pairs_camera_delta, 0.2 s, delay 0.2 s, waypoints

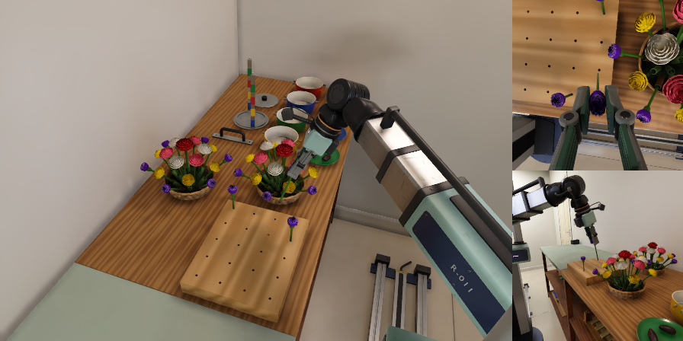R 98 -2 947, -45 69 56, 21 -53 82, 16. Camera 773, 1 -77 -64

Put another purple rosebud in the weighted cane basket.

position x=+96 y=-56 z=+53 rotation rx=-2.4 ry=-7.6 rz=+9.8 grip=-1
